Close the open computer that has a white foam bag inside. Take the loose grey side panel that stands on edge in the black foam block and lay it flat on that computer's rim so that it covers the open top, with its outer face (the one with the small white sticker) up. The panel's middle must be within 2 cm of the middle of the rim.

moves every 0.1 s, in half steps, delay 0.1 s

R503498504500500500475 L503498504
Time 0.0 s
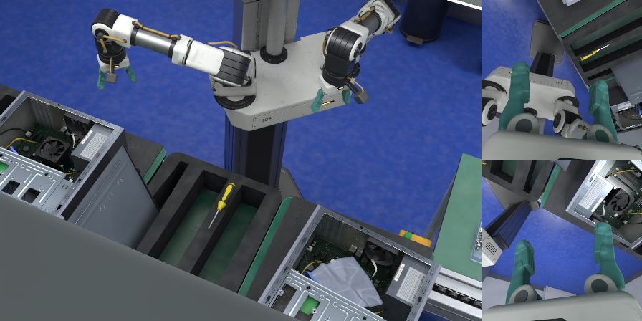C553 R431807550500600500406500465072e507774536 L569786514500600500406500465072e604765578

R499506496498504498500
R496518485497510496500
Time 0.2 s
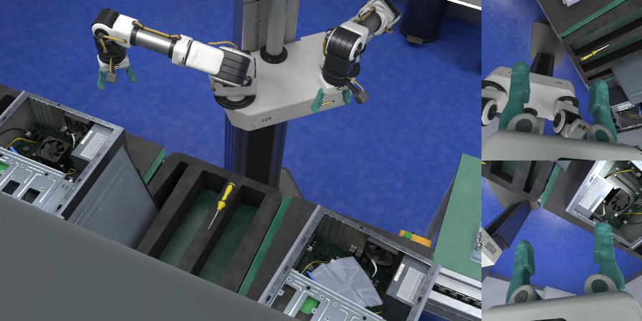C553 R431808550500600500406500465072e507774535 L569786514500600500406500465072e604765578

R489536469495520493500
R485550454493528491500
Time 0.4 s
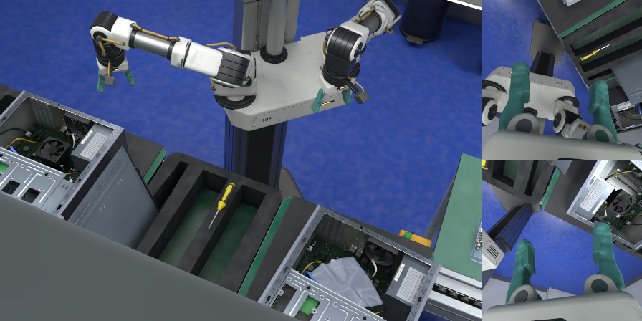C553 R430811547502600499404502470051e505775534 L569786514500600500406500465072e604765578

R483562444490534487500
R482566438490536487500
